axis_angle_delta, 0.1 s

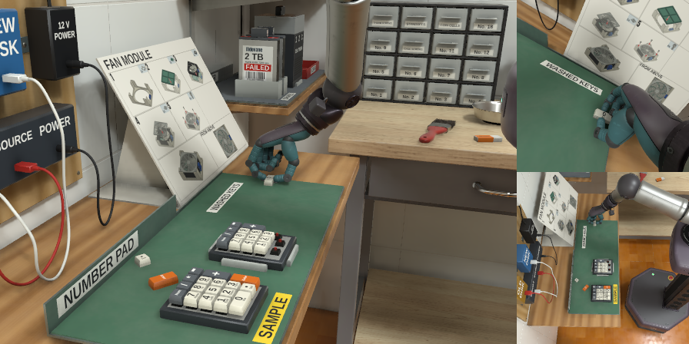R 587 -157 8, 4 22 -97, 97 21 9, 6, tips 18 30 108, 19 59 109, 6 43 74, -10 40 66, -21 39 60. Base. Camera 106 791 398, 44 -83 -33, -88 -47 1

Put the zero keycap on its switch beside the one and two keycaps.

position: 0.0 0.0 0.1; gripper: 0.4; thumb: 0.0 0.1 -0.2; index: 0.0 -0.1 -0.2; middle: 0.0 0.0 -0.3; ring: 0.0 0.0 -0.3; little: 0.0 0.0 -0.2
base: 0.0 0.0 0.0
